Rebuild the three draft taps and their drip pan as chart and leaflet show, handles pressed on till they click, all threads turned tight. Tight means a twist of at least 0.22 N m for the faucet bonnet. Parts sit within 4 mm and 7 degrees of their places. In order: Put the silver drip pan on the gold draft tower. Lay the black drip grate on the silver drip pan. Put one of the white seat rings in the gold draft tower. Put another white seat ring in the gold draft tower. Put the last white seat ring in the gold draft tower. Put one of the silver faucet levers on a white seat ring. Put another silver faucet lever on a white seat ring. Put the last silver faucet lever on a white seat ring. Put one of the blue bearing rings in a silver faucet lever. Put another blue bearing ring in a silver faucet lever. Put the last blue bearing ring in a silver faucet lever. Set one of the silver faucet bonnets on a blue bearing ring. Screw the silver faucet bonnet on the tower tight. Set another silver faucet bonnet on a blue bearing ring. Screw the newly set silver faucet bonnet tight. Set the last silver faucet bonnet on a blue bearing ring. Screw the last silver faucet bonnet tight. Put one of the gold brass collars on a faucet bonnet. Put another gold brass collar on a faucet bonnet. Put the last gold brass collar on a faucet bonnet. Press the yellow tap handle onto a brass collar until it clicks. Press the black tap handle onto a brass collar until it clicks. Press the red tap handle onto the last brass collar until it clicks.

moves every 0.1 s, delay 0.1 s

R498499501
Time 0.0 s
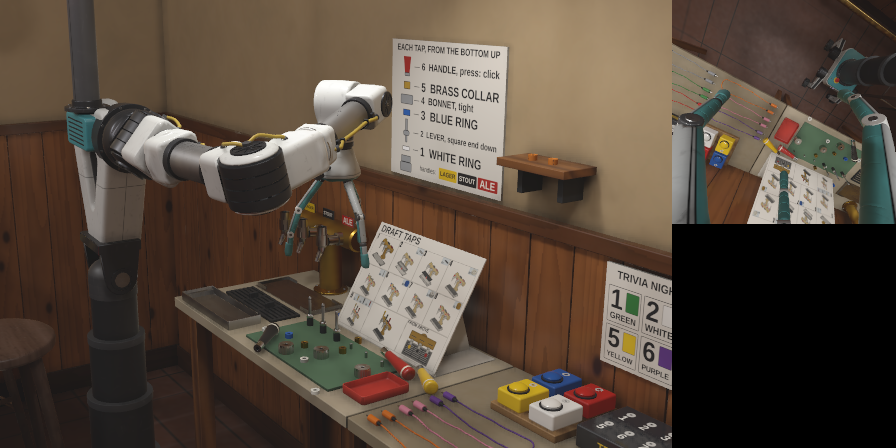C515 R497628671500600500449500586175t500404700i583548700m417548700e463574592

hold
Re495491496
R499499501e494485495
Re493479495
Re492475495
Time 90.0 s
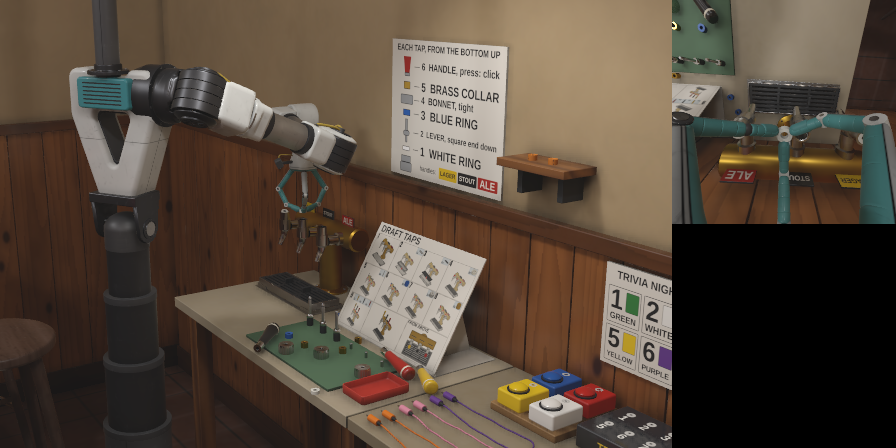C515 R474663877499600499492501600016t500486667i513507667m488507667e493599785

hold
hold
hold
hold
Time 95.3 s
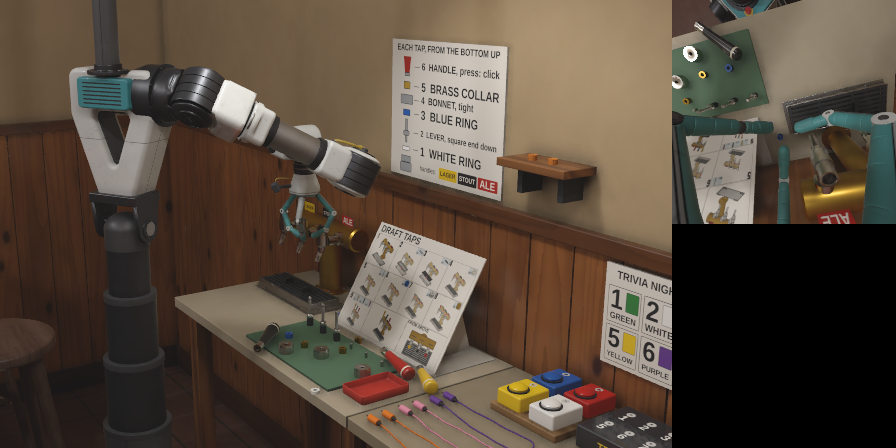C515 R477675836500600501521499598032t500478667i519511668m481511667e506605752

R503521436499510500500e512487440
R503521436499510500500
R502521435500510500500
R502521436500510500500
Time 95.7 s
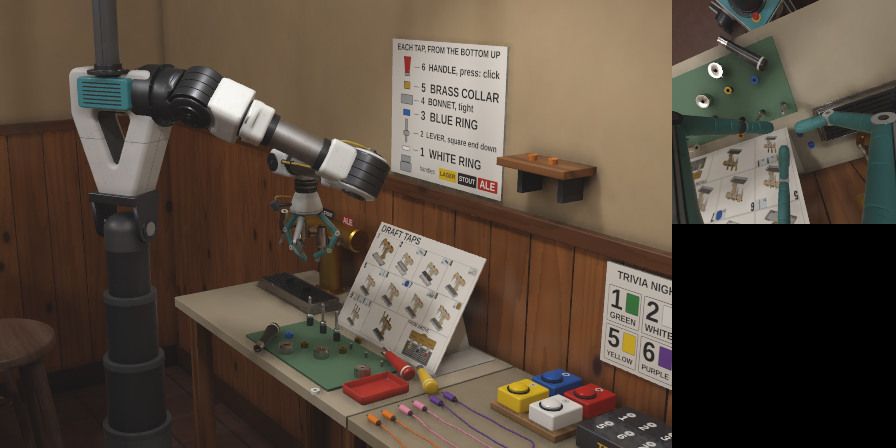C515 R478683814500600500532500595032t500478667i519511668m481511667e510602732

R503521436500510500500
R503521436500510501500
R503521436499510501500
R502520436500510500500
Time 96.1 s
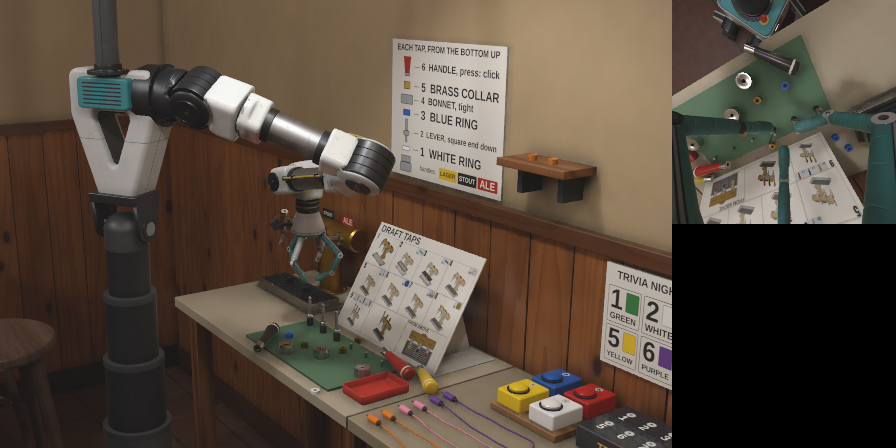C515 R480690792500600500544500590032t500478667i519511668m481511667e511594712

R502520436500510500500
R502521435500510500500
R503521435500510500500
R503521436500510500500
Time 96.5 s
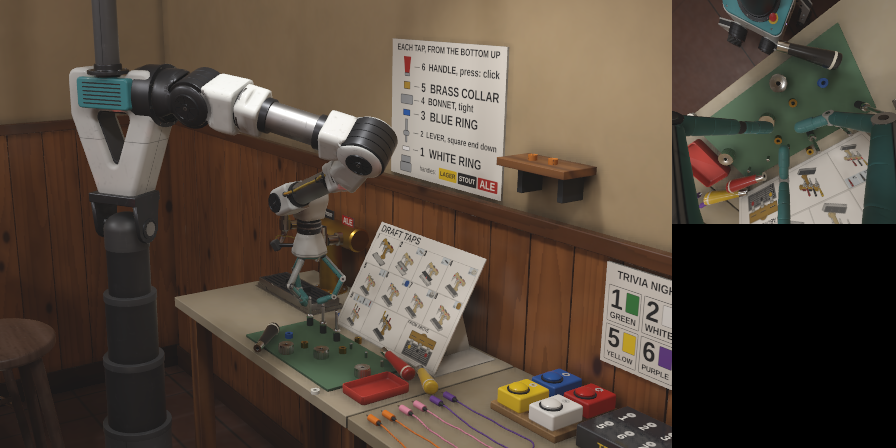C515 R481698770500600500554500584032t500478667i519511668m481511667e511581698

R503520436500510500500
R502521436500510500500
R502521435500510500500
R502521435500510501500
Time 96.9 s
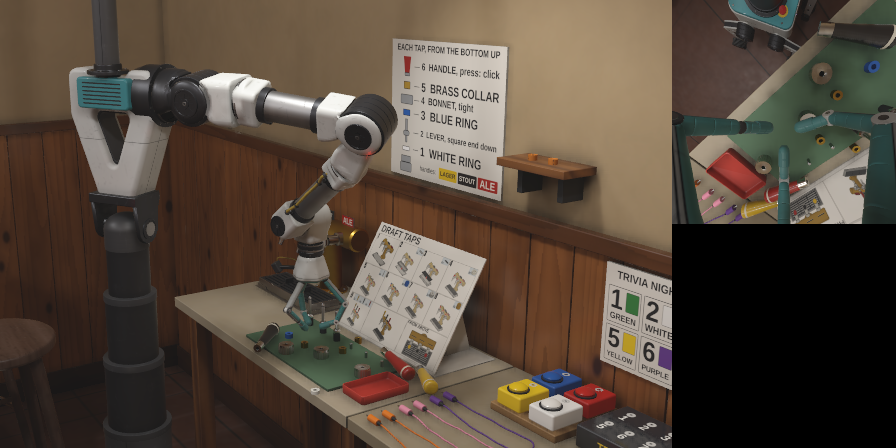C515 R483706748500600500564500577032t500478667i519511668m481511667e510569692

R503521435500510501500
R503521436500510500500
R503521436500510500500
R501517447500508500500
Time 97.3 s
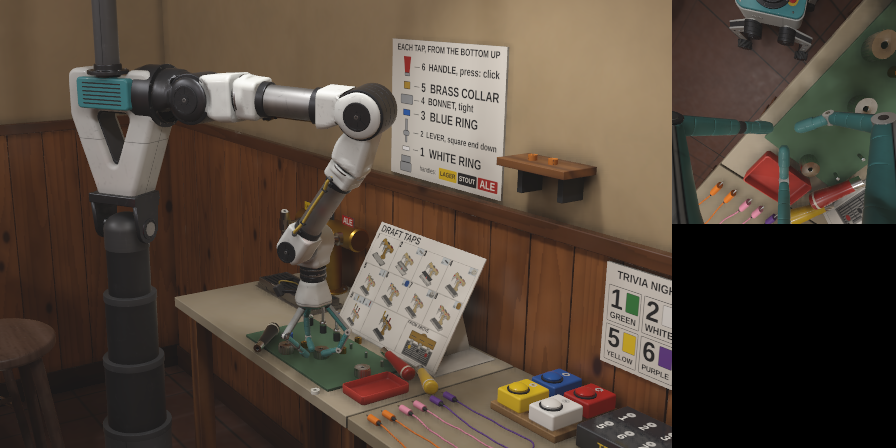C515 R484713726500600500573499568032t500478667i519511668m481511667e510562690

R500510466
hold
hold
hold
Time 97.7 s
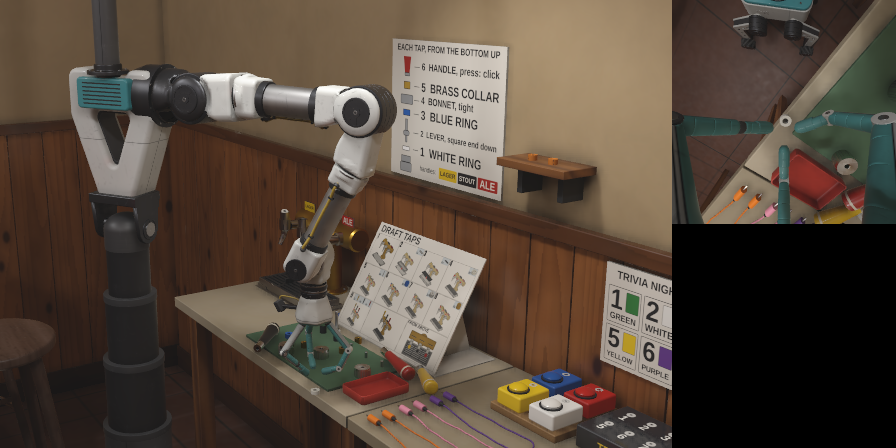C515 R484717715500600500577500564032t500478667i519511668m481511667e509561689

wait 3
R499499502
hold
hold
R500499501
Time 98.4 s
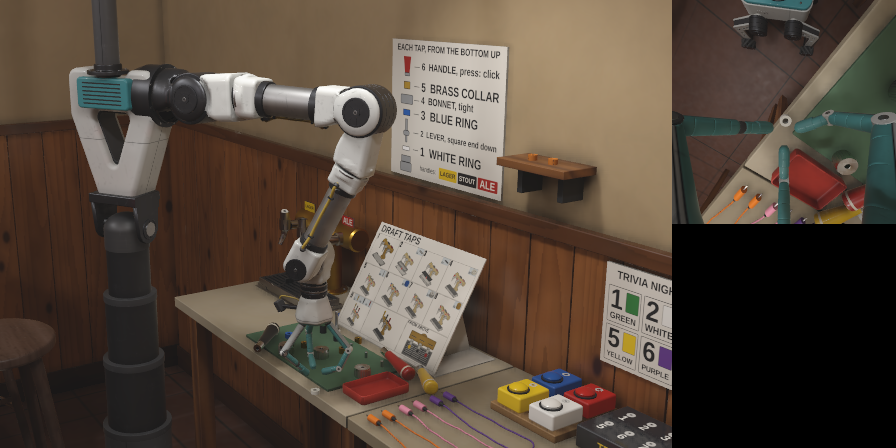C515 R484717715500600500577500564032t500478667i519511668m481511667e509561689

hold
hold
R500516501
R500532502
R499536503
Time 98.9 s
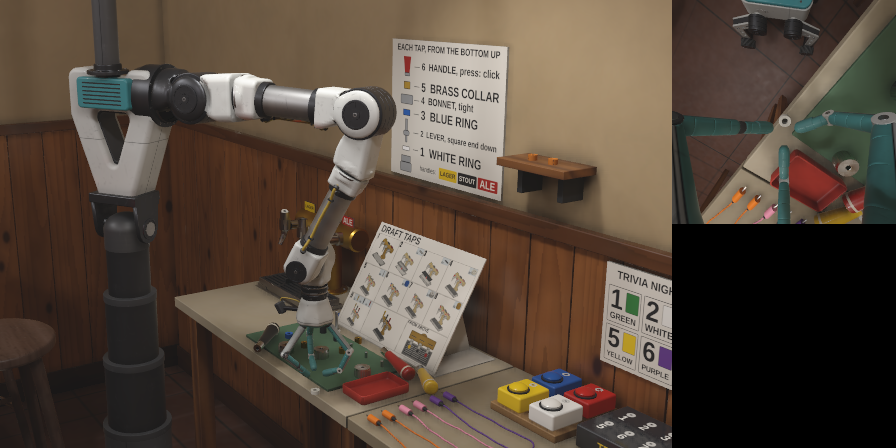C515 R485720715500600500577500564032t500478667i519511668m481511667e509562689

R499528502
R499516501500501500500
hold
hold
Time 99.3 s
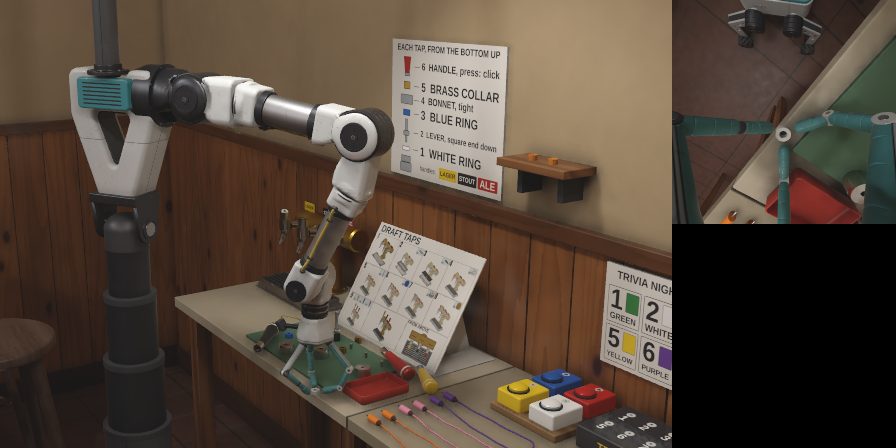C515 R485729716500600500577500564032t500478667i519511668m481511667e508573689

Rt500502500i497498500m502498500
Rt500505500i495497500m504497500
hold
Rt500505500i495497500m504498500
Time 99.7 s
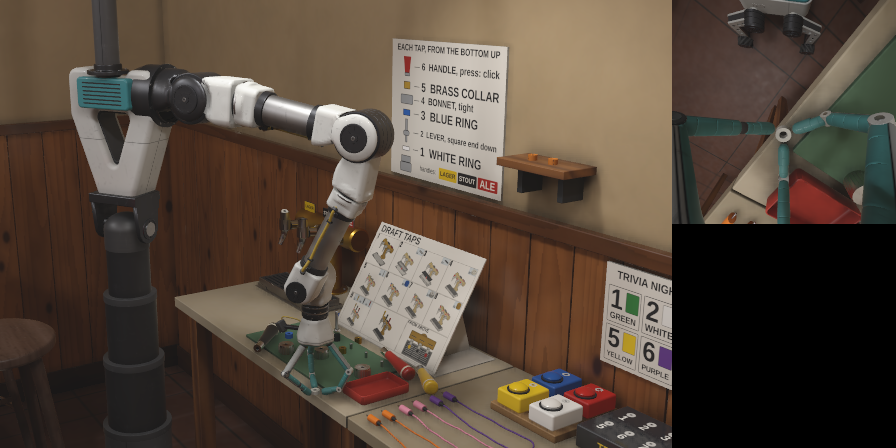C515 R485730716500600500577500564024t500481667i516509668m483509667e508574689

Rt500505500i495497500m504498500
Rt500505500m504498500
Rt500499500i500500499m501500500
Rt500502498i497498497m503499498
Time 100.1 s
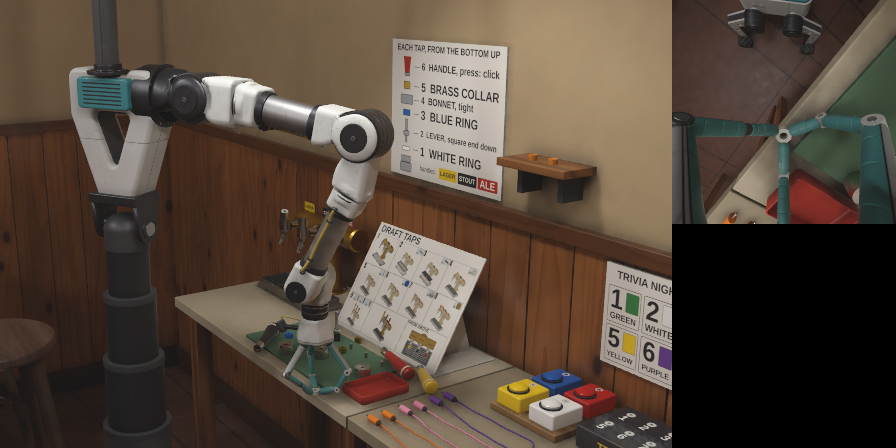C515 R485730716500600500577500564016t500486668i512507668m486508668e508574689

Ri496498497m503498498
hold
Ri497498499
hold
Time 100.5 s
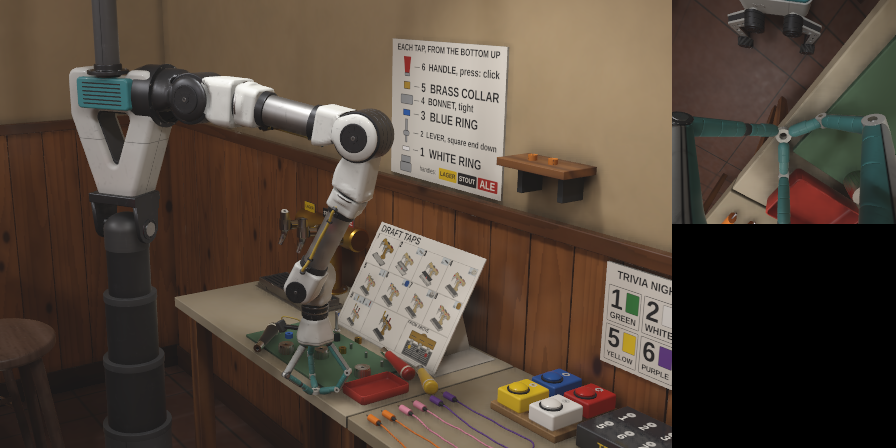C515 R485730716500600500577500564016t500485667i511507667m487507667e508574689

hold
R499494501
R499487503
R500475512500498500500
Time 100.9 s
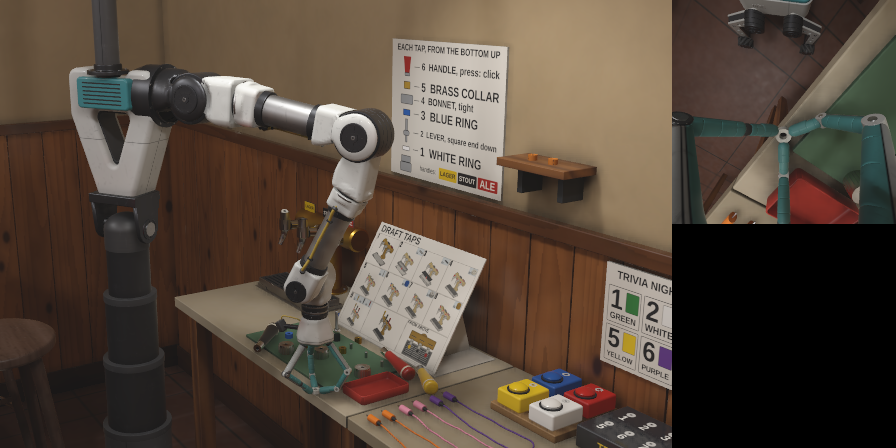C515 R485729716500600500577500564016t500485667i512507667m487507667e508573689

R500466525500495500500
R500465542500492500500
R500468553499490500500
R500472559499489500500
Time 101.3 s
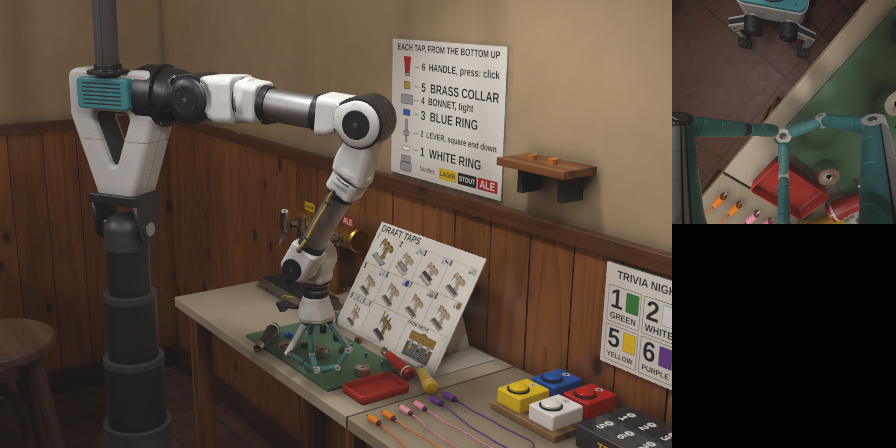C515 R485719726500600501573500568016t500485667i512507667m487507667e509566689

R499473561499489500500
R499473561500489500500
R499473561500489500500
R499473561500488500500
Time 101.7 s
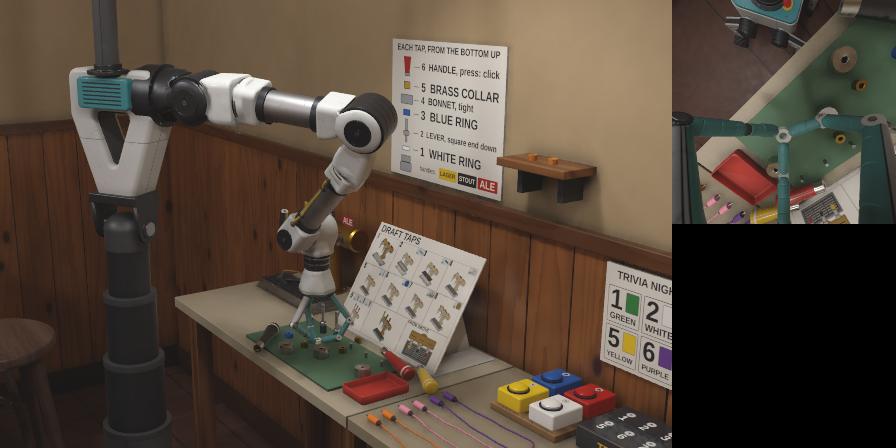C515 R486709746500600500564500577016t500485667i512507667m487507667e510568691

R499473562500488500500
R500473562500489499500
R500473562500489499500e504526522
R500473561500489499500
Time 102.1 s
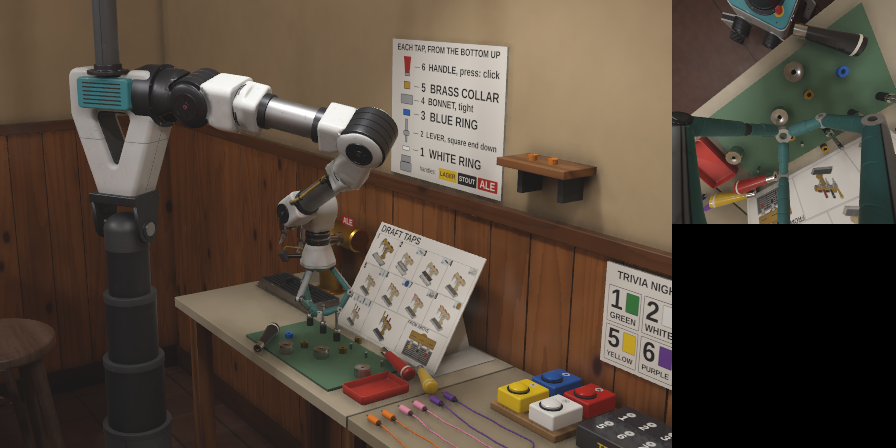C515 R486701768500600500553500585016t500485667i512507667m487507667e511576695

R500473562500489500500
R499473561499489500500
R499473562500489500500
R500473561500489500500
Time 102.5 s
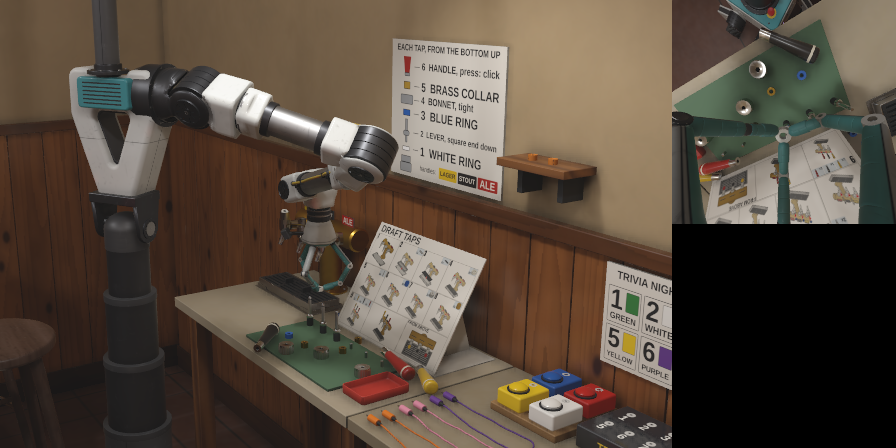C515 R486692789500600500541500591016t500485667i512507667m487507667e512586706

R500473561500489500500
R500473561500489499500
R499473561500489499500
R499473561500489499500e498511553
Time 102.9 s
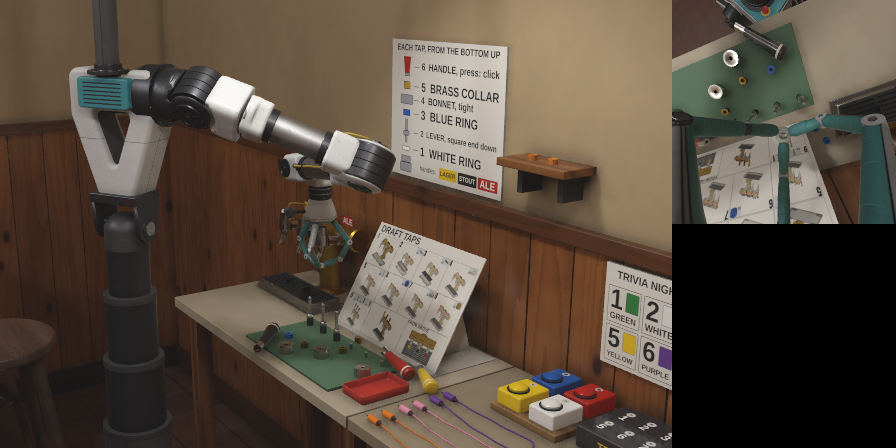C515 R487683810500600500528500596016t500485667i512507667m487507667e512596721

R500473561500488500500
R500473561500488500500
R500473561501489500500
R499473561501489499500
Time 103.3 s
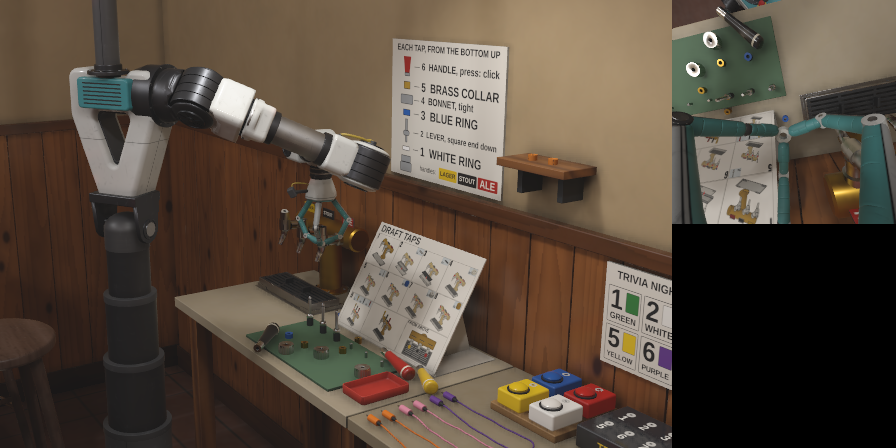C515 R488674832499600499515501599016t500485667i512507667m487507667e511599741

R499473561501489499500i498498500m503498498
R499472561500489499500
R499474558500489500500
R499481540
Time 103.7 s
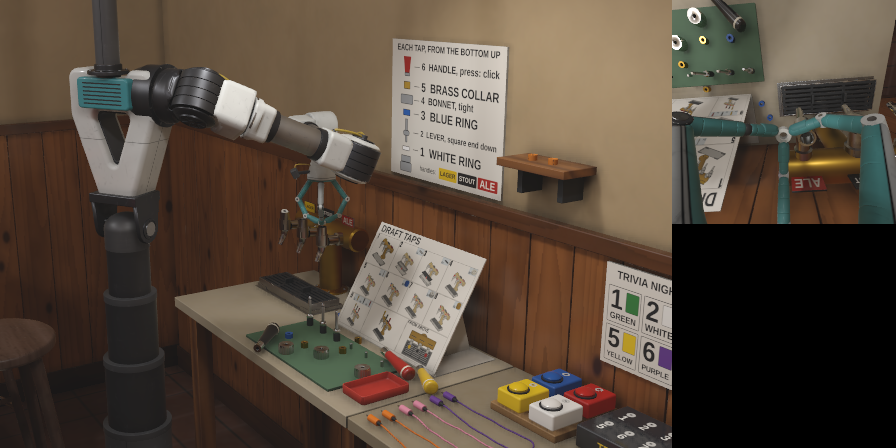C515 R488665853500600499501501600016t500485667i512507668m487507667e506599761

R499490520501496499500
hold
hold
R499498499i497497498
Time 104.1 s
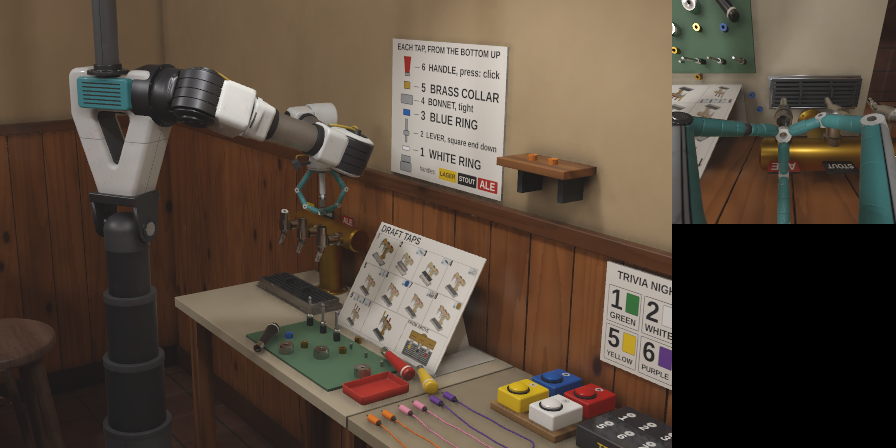C515 R488662861500600500496500600016t500485667i512507668m487507667e503597770

hold
hold
hold
hold
R498499498
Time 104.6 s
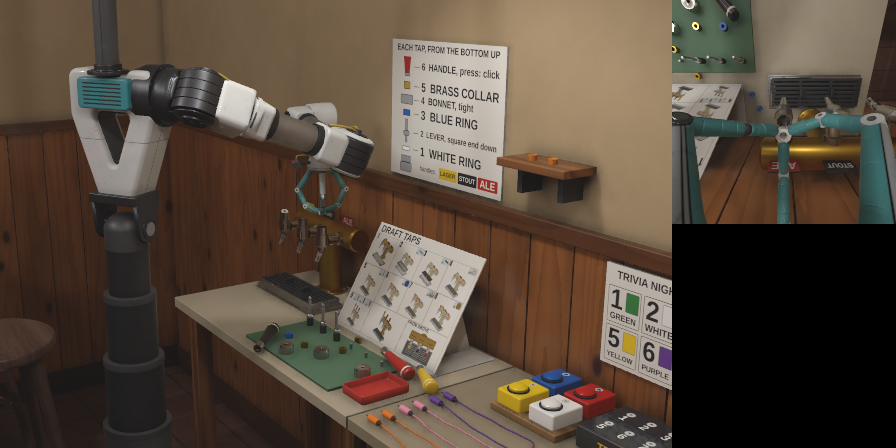C515 R488662861500600500496500600016t500485667i512506668m487507667e503597770

hold
hold
hold
hold
R498510500
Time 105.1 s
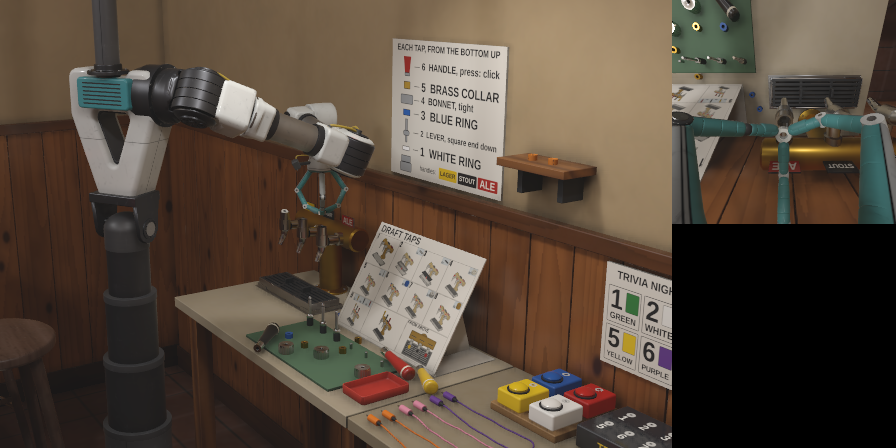C515 R488662860500600500496500600016t500485667i512506668m487507667e503597770

R498521500
R498526500
R498521500
R498512500500500500500
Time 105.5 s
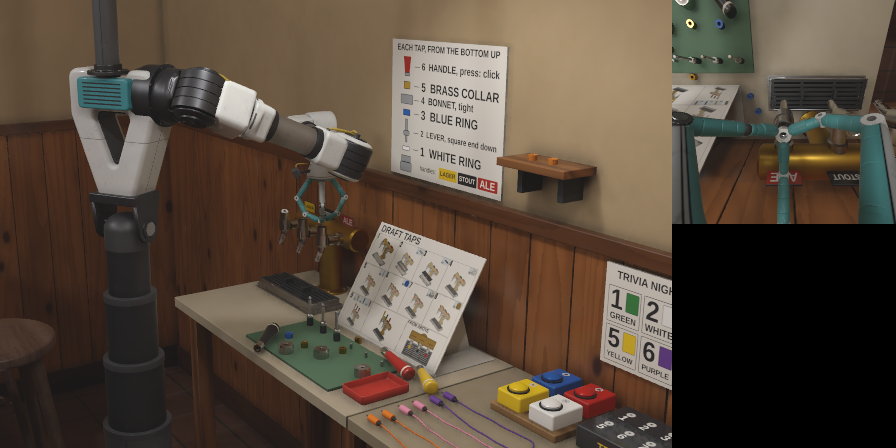C515 R488669860500600500496500600016t500485667i512506668m487507667e502600770

hold
hold
R499499499i496498497m502498499
hold
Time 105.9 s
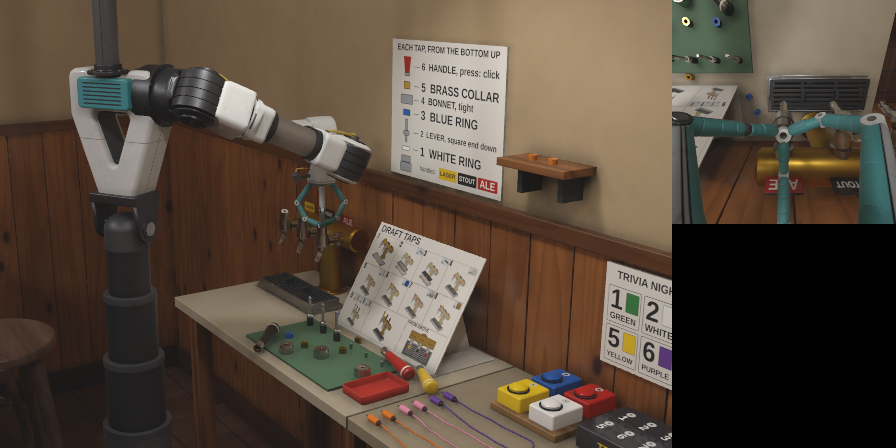C515 R488671860500600500496500600016t500485667i512506668m487507667e502601770

hold
R498500499
R498502500
hold
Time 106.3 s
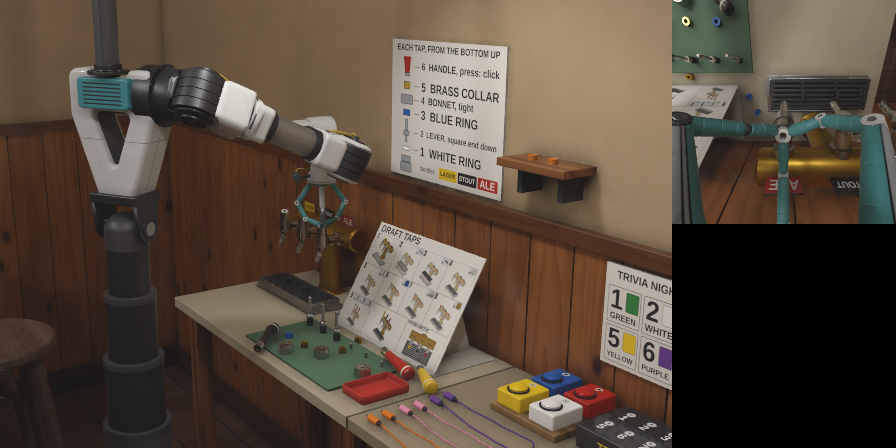C515 R488671860500600500496500600016t500485667i511506667m487507667e502601770

hold
hold
Rt500501500i499499500m501499500
Rt500500501i500500501m501500500
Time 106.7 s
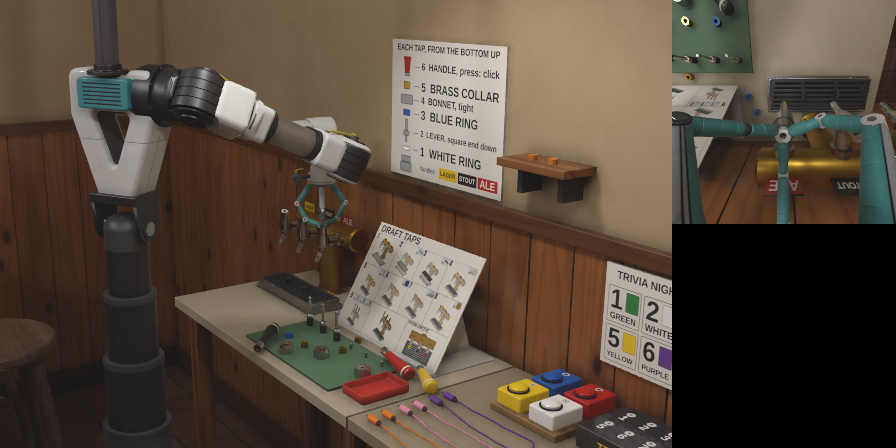C515 R488672860500600500496500600016t500485666i511506667m486507667e502601770

Rt500499500i501500500m499500500
Rt500498500i501501500m498501500
R499501499t500497500i502501500
Rt500496501i503502500m497502500
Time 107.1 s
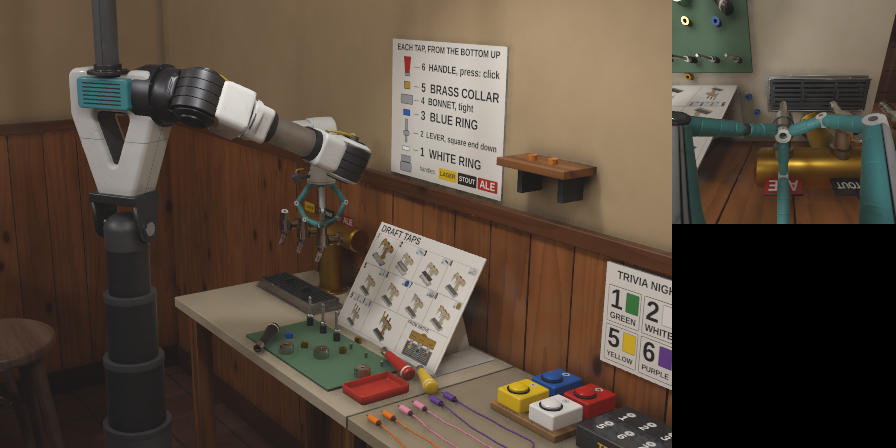C515 R488672861500600500496500600018t500484666i512507667m485507667e501601770

Rt500495501i504502500m497502500
Rt500499500m496502500
Ri503502501
Ri503501501m499500500
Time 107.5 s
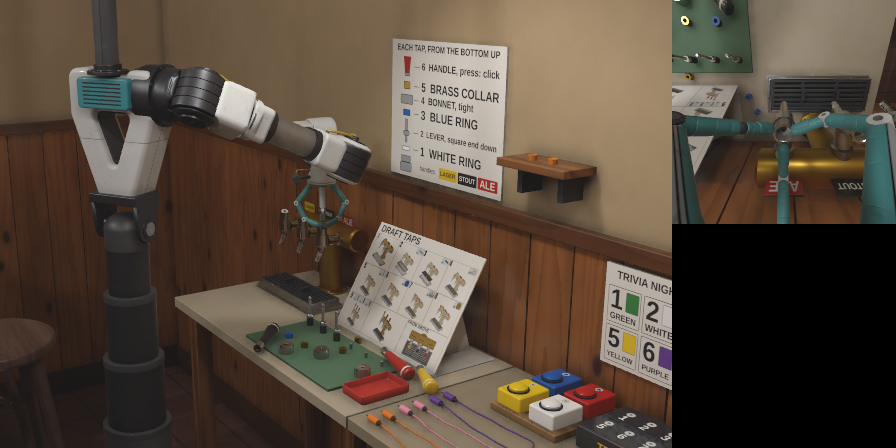C515 R488672860500600500496500600025t500480667i515509666m482509667e502601770

R497489501500501500500m501500500
R496471503500502500500i503501502m501499500e504487505
R491464512500507500500i502501501m501500500
R484472523500514500500t500499500i500501500
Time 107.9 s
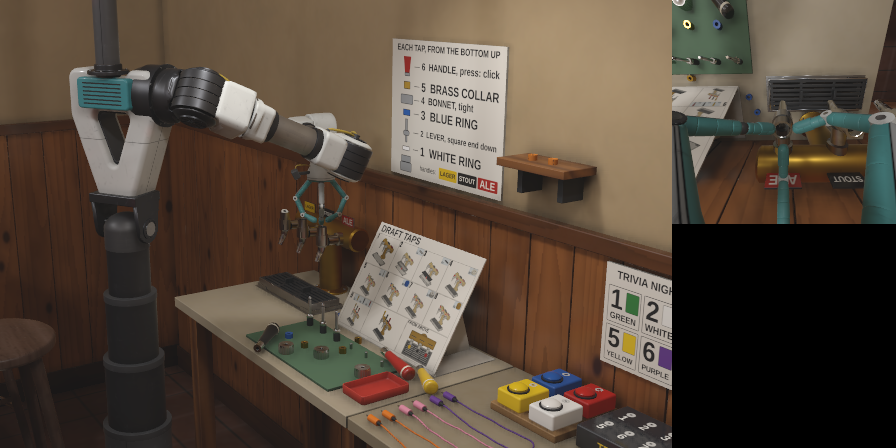C515 R487667861500600500498500600027t500481667i518510667m482509667e502600770

R476487534500520500500t500499501m500501501
R473497540500523500500
R472500542500524500500
R472501541500524499500
